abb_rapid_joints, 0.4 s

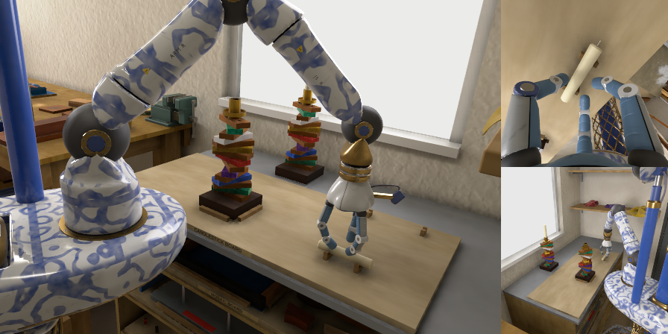R joints 12 38 -18 100 16 44 118, 491 -207 69, 0 0 -100, -92 -40 0, 36, tips 0 -36 147, 19 10 147, -18 11 147. Torso joints 577. Base. Camera -49 -721 499, 48 80 -36, 87 -49 5
MoveAbsJ [12.3,38.3,-17.9,100.4,15.9,43.6,118.5], vmax, fine, tool0;
g_MoveTo 36.0;
Set_thumb [0.0,-35.7,146.7];
Set_index [18.6,10.5,146.7];
Set_middle [-17.9,10.9,146.9];
Set_torso [576.8];
Set_base [0.0,0.0,0.0];

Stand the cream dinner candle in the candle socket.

MoveAbsJ [13.1,41.3,-16.7,101.0,17.2,39.8,116.9], vmax, fine, tool0;
Set_index [19.2,10.8,146.7];
Set_middle [-17.7,11.0,147.0];
Set_base [0.1,0.0,0.0];
